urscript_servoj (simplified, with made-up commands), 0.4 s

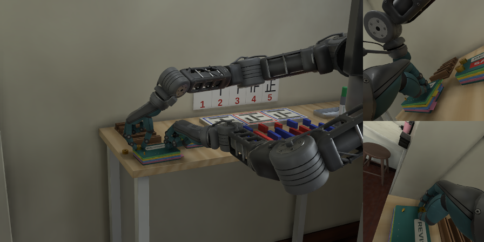R joints 69 28 -71 78 42 -70 53, 692 -119 42, 1 1 -100, 100 -2 1, 10, tips 14 34 123, 23 59 125, 6 61 125, -10 41 58. L joints 62 19 -91 94 -19 -46 90, 594 -130 37, 58 -35 -74, -63 38 -67, 0, tips 16 -48 122, 25 -50 126, 7 -51 126, -10 -41 62. Torso joints 204. Base. Camera 578 1203 541, -1 -95 -30, -100 1 2
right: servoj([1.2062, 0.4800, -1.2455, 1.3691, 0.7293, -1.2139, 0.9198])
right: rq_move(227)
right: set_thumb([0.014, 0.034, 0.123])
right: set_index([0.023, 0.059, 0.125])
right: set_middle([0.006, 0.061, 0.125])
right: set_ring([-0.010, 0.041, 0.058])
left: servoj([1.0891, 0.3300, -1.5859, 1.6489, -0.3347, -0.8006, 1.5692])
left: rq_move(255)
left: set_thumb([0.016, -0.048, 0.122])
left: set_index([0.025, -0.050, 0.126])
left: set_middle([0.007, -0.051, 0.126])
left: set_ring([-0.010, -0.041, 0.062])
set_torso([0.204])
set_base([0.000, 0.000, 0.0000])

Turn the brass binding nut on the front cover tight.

right: servoj([1.2253, 0.2078, -1.2116, 1.0965, 0.4971, -1.6891, 1.5959])
right: rq_move(255)
right: set_thumb([0.017, 0.048, 0.118])
right: set_index([0.022, 0.052, 0.122])
right: set_middle([0.006, 0.052, 0.121])
right: set_ring([-0.011, 0.043, 0.056])
left: servoj([1.0848, 0.3295, -1.5902, 1.6439, -0.3326, -0.8000, 1.5696])
left: set_thumb([0.015, -0.049, 0.122])
left: set_index([0.022, -0.043, 0.123])
left: set_middle([0.006, -0.045, 0.124])
set_base([0.000, 0.000, -0.0003])
